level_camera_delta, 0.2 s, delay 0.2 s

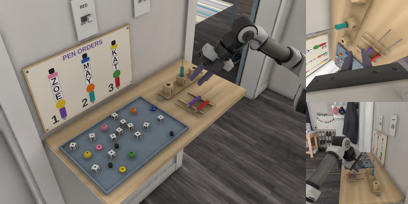R 149 585 810, -57 82 -1, 82 57 -2, 26. Camera 670, 0 65 76, 100 1 0

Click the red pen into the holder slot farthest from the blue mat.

R516506459420542484500
